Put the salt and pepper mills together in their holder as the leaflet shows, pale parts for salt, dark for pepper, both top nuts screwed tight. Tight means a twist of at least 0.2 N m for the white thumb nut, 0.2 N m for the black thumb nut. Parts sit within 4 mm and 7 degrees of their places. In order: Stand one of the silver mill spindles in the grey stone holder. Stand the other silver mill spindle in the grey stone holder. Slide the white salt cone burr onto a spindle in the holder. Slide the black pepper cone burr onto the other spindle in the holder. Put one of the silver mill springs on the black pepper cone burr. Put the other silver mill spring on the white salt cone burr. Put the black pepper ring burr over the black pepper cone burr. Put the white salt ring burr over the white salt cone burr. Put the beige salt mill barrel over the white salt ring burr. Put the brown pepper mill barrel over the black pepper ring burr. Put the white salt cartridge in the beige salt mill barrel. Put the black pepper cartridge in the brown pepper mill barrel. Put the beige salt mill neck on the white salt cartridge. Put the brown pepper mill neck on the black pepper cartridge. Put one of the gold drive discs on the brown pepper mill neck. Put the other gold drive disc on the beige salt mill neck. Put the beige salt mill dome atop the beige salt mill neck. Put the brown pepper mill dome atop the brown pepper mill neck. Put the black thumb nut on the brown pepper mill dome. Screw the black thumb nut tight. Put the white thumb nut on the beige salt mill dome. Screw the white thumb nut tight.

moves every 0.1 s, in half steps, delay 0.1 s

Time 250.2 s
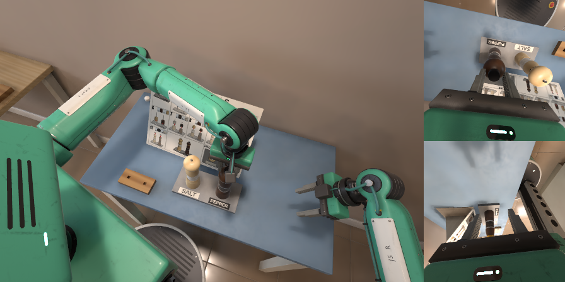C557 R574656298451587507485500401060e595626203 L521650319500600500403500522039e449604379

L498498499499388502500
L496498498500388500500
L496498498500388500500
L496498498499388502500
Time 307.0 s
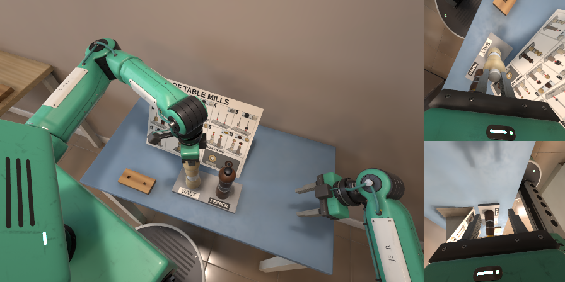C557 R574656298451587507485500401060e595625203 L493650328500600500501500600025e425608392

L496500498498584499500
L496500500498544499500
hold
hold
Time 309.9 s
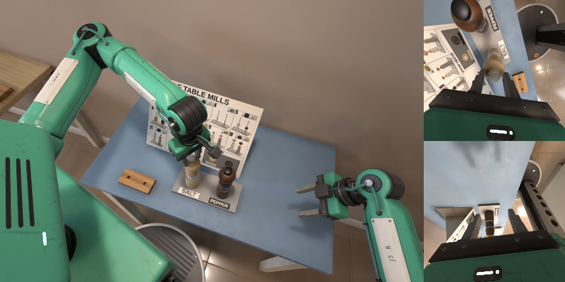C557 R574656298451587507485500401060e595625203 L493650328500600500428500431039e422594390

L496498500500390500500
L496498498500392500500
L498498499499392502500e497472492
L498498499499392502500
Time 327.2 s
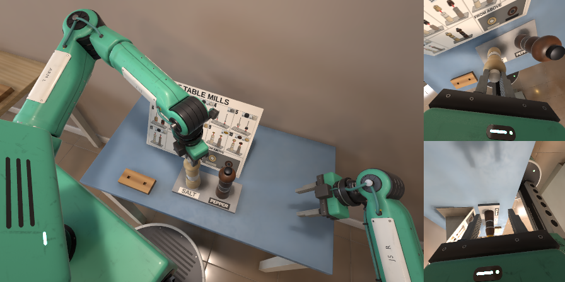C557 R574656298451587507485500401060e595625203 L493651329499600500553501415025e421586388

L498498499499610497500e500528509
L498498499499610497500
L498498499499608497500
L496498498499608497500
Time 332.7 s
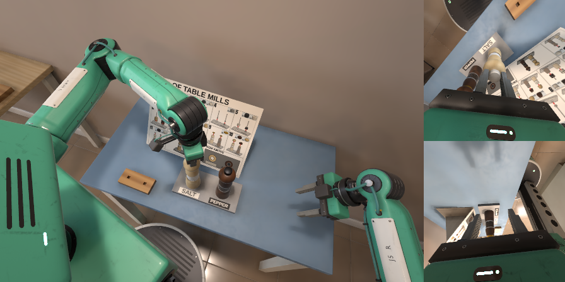C557 R574656298451587507485500401060e595625203 L493651328500600500479500598026e424607392

L496500500500614500500
L497500501500606500500e501518503
L498500499500570500500
hold
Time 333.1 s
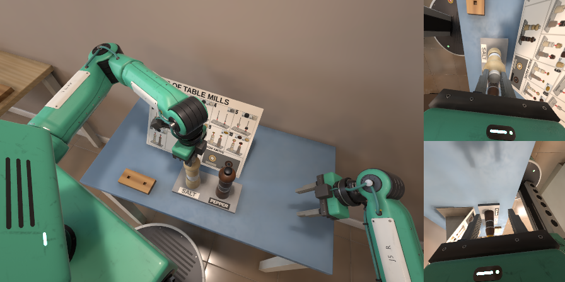C557 R574656298451587507485500401060e595625203 L493651328499600500551500586026e425611392

L496500498501508498500
hold
hold
L497500501500500500515
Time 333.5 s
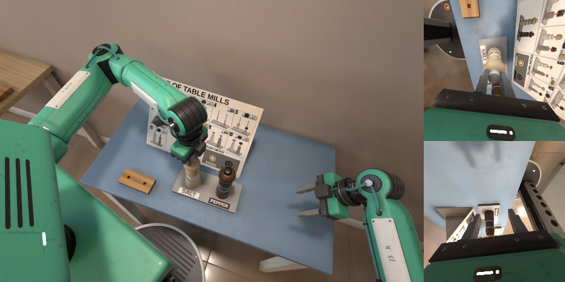C557 R574656298451587507485500401060e595625203 L493651328500600501556500583025e425611392

hold
hold
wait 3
L499498497
L500496496500494500503
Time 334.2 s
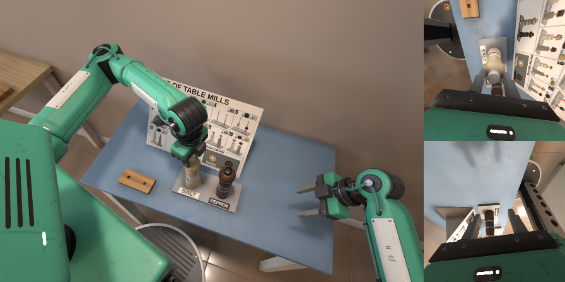C557 R574656298451587507485500401060e595625203 L493651328500600501556500583040e425611392

L499496497500456500500
L496498498500414500496
L496500498500394500500e496482500
L496498498500390500500
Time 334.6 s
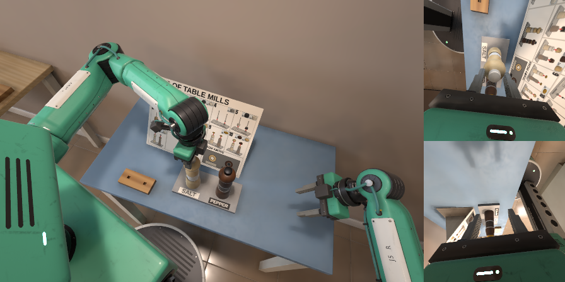C557 R574656298451587507485500401060e595625203 L493651328500600501519499598039e425609392

L498498499498388499500
L497498501497388501500
L497498501499388502500e496482500
L498498499500396500500
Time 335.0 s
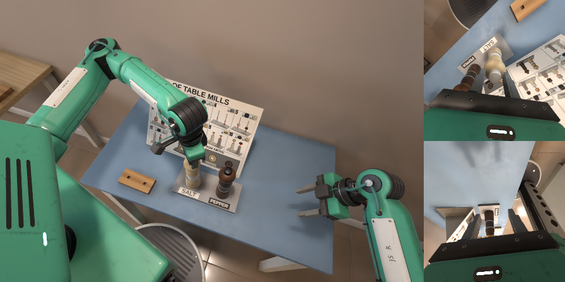C557 R574656298451587507485500401060e595625203 L493651328500600500451500587039e425606392

L497498497500434500500
hold
L497500501500496500500
L497500501500500500471
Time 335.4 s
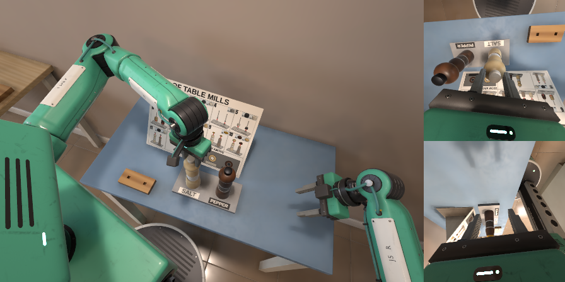C557 R574656298451587507485500401060e595625203 L493650328500600500415500553039e424604391

hold
hold
hold
hold
hold
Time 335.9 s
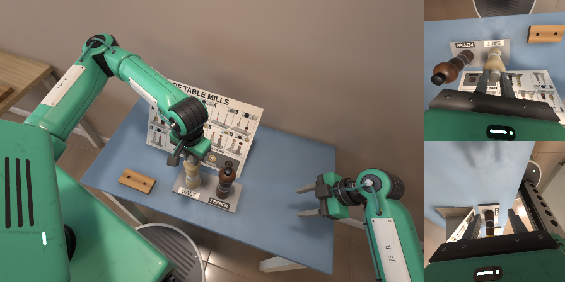C557 R574656298451587507485500401060e595625203 L493651328500600500415499553025e424604391

L496498498500518500500
L496498498500534500500
L496498498500544500500
L496498498500500500500
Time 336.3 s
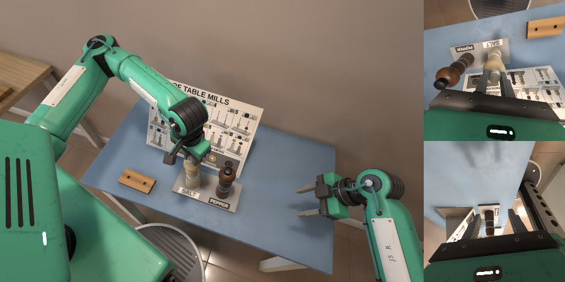C557 R574656298451587507485500401060e595625203 L493651328499600500424499565025e424604391

hold
hold
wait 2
L497498501500500500517
L498498499499500497500
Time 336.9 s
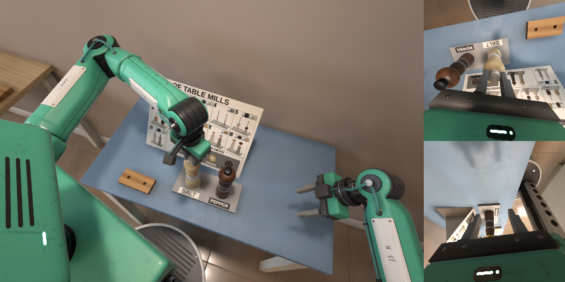C557 R574656298451587507485500401060e595625203 L493651328499600500422499562025e425604391

L498496499499500497519
L498486499
L496470500
L485448504
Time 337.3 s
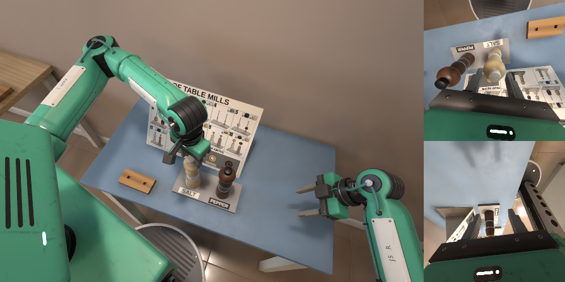C557 R574656298451587507485500401060e595625203 L493650328500600500422500562050e424604392

L469432510
L445432519
L426440528
L418448531e414476512
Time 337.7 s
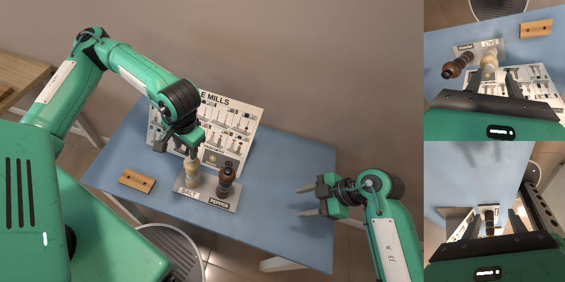C557 R574656297451587507485500401060e595625203 L488637330500600500422500562050e418598392

L423456529e418478507
L443466520e431474502
L462478512e450466495
L481488504
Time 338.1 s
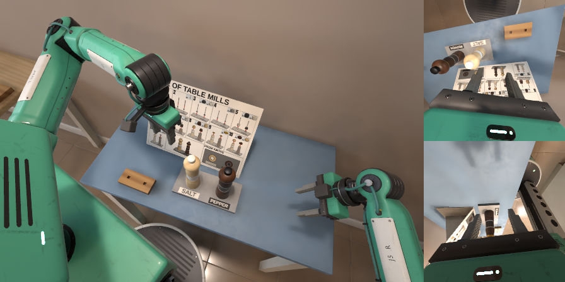C557 R574656298451587507485500401060e595625203 L473628336501600500422501562050e401593394

hold
hold
hold
hold
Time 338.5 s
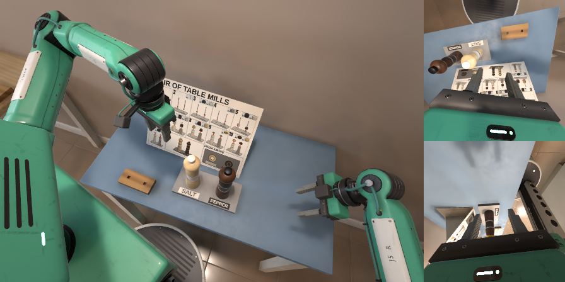C557 R574656298451587507485500401060e595625203 L471627337500600500422500562050e398590393

hold
hold
hold
hold
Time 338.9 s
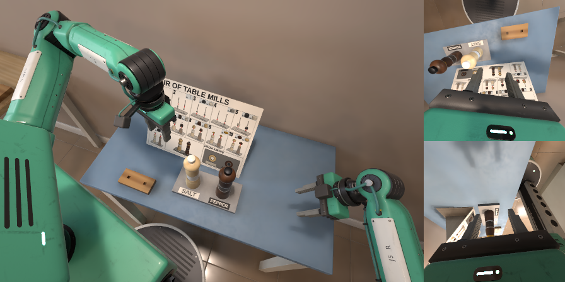C557 R574656298451587507485500401060e595625203 L471627337500600500421500562050e398590393

hold
hold
hold
hold
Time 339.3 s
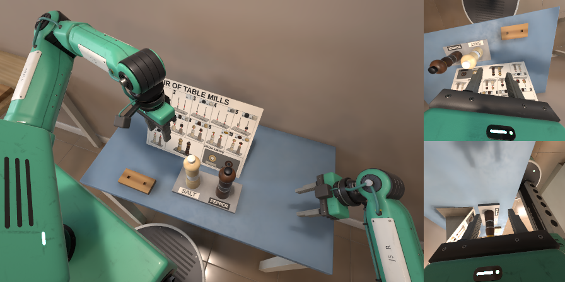C557 R574656298451587507485500401060e595625203 L471627337500600500421500562050e398590393

done
